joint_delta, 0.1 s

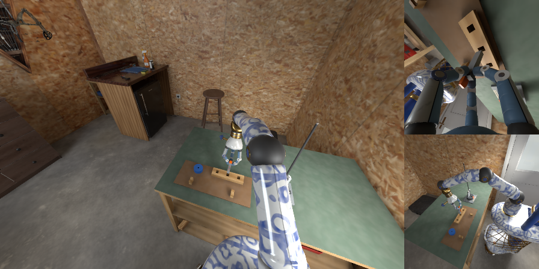R joints -23 48 -7 65 11 89 74, 520 187 963, -38 0 -93, 47 -86 -19, 11, tips 0 -14 146, 10 5 144, -13 8 146. Torso joints 523. Base. Camera 21 179 1558, 72 25 -64, 33 -94 0

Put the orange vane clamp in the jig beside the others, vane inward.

R500503502496490508480489t500506497i497498498m506493496 B500500500
